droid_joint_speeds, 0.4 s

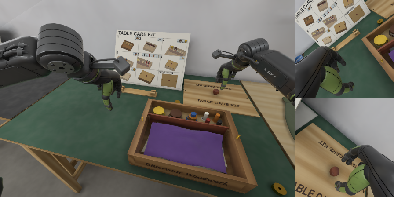R joints 94 24 -79 49 -112 69 -154, 711 -214 78, -1 -1 -100, 100 0 -1, 52, tips 15 14 124, 24 80 126, 6 80 125, -10 41 66, -22 39 60. L joints 113 60 -81 131 83 -92 69, 396 200 147, 0 0 -100, -100 1 0, 30, tips 15 -16 125, 15 -78 125, 6 -44 74, -10 -40 66, -22 -39 60. Torso joints 234. Base. Camera 106 20 415, 76 18 -63, 22 -97 0

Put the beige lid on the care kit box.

[-0.04, -0.02, -0.01, -0.05, -0.01, -0.05, -0.01, 0.58, 0.001, 0.029, -0.003, 0.000, -0.013, -0.002, 0.000, -0.011, 0.001, 0.000, -0.001, -0.003, 0.001, 0.000, -0.003, 0.00, 0.00, 0.00, 0.00, 0.00, 0.00, 0.00, 0.69, 0.000, 0.000, 0.000, 0.000, 0.000, 0.000, 0.000, 0.000, 0.000, 0.000, 0.000, 0.000, 0.000, 0.000, 0.000, 0.000, 0.000, 0.000, 0.000]
